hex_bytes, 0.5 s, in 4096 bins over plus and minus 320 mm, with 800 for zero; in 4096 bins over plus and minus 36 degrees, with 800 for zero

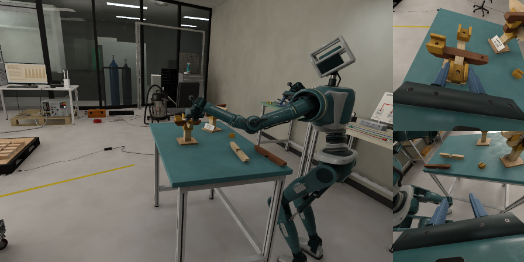R 682 276 1691, -59 58 -56, -69 0 72, 50. L -17 353 1367, -23 62 75, 96 1 29, 41. Base. Camera 1325, 2 30 95, 100 -5 0

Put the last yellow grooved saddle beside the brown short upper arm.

8008008008008008008C683B8007D07FF80180180C800800800
